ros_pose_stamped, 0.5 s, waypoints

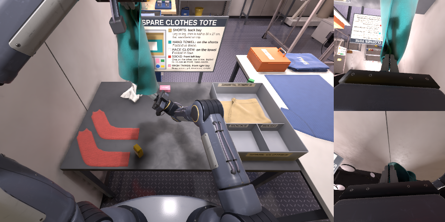R 623 106 292, 20 76 62, -97 26 0, 3. L 527 101 677, 85 0 -53, 0 100 0, 3. Base. Head 0 49. Camera 52 1 784, 66 0 -75, 0 -100 0
right_pose: {position: {x: 0.6232, y: 0.1060, z: 0.2924}, orientation: {x: -0.266, y: 0.348, z: 0.548, w: 0.712}}
right_gripper: {position: 0.0031}
left_pose: {position: {x: 0.5274, y: 0.1009, z: 0.6767}, orientation: {x: 0.000, y: 0.874, z: -0.001, w: 0.485}}
left_gripper: {position: 0.0029}
base: {forward: 0.0000, left: 0.0000, turn_left: 0.000}
head: {pan: 0.001, tilt: 0.850}

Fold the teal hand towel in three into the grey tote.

right_pose: {position: {x: 0.6304, y: 0.0820, z: 0.3042}, orientation: {x: -0.301, y: 0.429, z: 0.436, w: 0.732}}
right_gripper: {position: 0.0033}
left_pose: {position: {x: 0.5324, y: 0.1328, z: 0.6610}, orientation: {x: 0.000, y: 0.876, z: 0.000, w: 0.483}}
left_gripper: {position: 0.0009}
base: {forward: -0.0003, left: 0.0000, turn_left: 0.000}
head: {pan: 0.002, tilt: 0.848}
